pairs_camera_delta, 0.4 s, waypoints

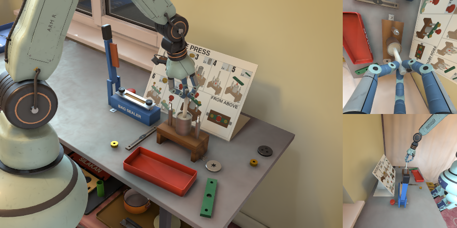R 47 -68 1160, 19 71 67, 85 -46 26, 8, tips 0 -9 146, 12 7 146, -11 6 146. Base. Camera 1586, 5 -81 -58

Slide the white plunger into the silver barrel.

position x=-3 y=+35 z=+26 grip=-8 thumb thumb_x=+0 thumb_y=+13 thumb_z=-7 index index_x=-19 index_y=-9 index_z=-12 middle middle_x=+18 middle_y=-8 middle_z=-11
